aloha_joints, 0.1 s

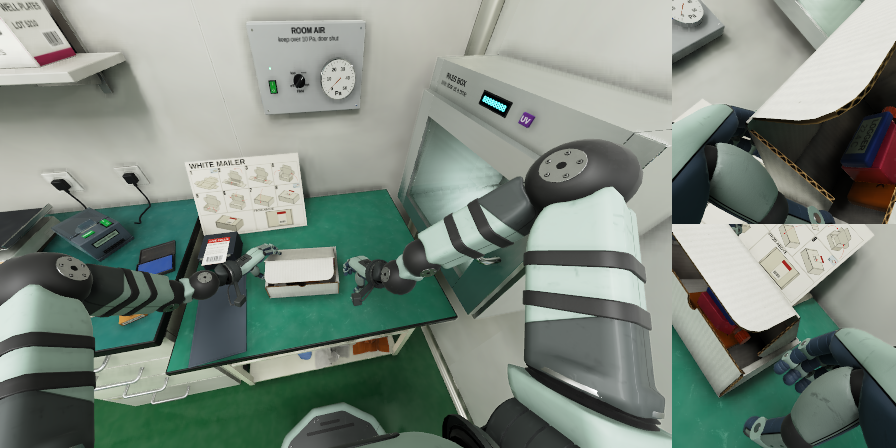R joints 129 24 22 131 8 34 -23, 449 -113 927, 4 19 -98, 97 23 9, 43, tips 13 11 104, 17 67 106, 3 67 106, -10 68 102. L joints 105 26 9 92 -50 10 -64, 565 120 896, 28 -45 -85, -66 55 -51, 70, tips 13 2 104, 18 -81 105, 3 -80 105, -10 -81 102. Torso joints 757. Base. Camera 132 -13 1492, 69 -12 -71, -17 -99 0
[1.825, 0.455, 0.157, 1.601, -0.869, 0.171, -1.123, 0.87, 0.013, 0.002, 0.104, 0.018, -0.081, 0.105, 0.003, -0.080, 0.105, -0.010, -0.081, 0.102, 2.259, 0.427, 0.386, 2.282, 0.134, 0.599, -0.403, 0.54, 0.013, 0.011, 0.104, 0.017, 0.067, 0.106, 0.003, 0.067, 0.106, -0.010, 0.068, 0.102, 0.757, 0.000, 0.000, 0.000]

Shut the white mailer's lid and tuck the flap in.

[1.804, 0.453, 0.162, 1.586, -0.873, 0.170, -1.124, 0.83, 0.011, 0.002, 0.104, 0.018, -0.075, 0.106, 0.003, -0.080, 0.105, -0.010, -0.081, 0.102, 2.331, 0.288, 0.450, 2.390, 0.292, 0.554, -0.146, 0.53, 0.013, 0.012, 0.104, 0.017, 0.067, 0.106, 0.003, 0.067, 0.105, -0.010, 0.068, 0.102, 0.756, 0.000, 0.000, 0.000]
